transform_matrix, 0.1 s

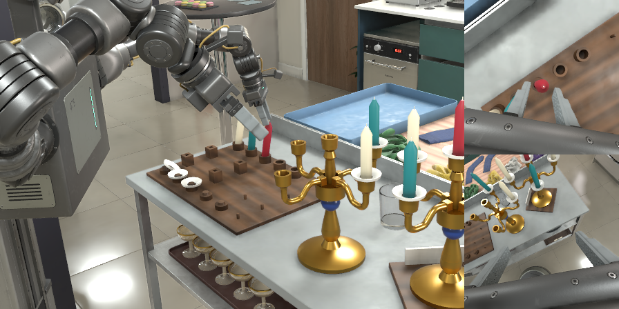R 497 -277 525, 55 30 -78, 39 -92 -8, 110. L 523 703 172, 27 1 -96, -18 -98 -6, 38. Camera 541 -1300 889, -6 92 -39, 100 4 -7
right matrix: 0.738 0.391 0.550 0.497 0.262 -0.917 0.301 -0.277 0.622 -0.078 -0.779 0.525; gripper: 0.110
left matrix: 0.947 -0.179 0.268 0.523 -0.189 -0.982 0.011 0.703 0.261 -0.061 -0.963 0.172; gripper: 0.038

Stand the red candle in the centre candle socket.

right matrix: 0.738 0.391 0.550 0.497 0.261 -0.917 0.301 -0.277 0.622 -0.078 -0.779 0.525
left matrix: 0.947 -0.178 0.269 0.527 -0.188 -0.982 0.012 0.703 0.262 -0.062 -0.963 0.143
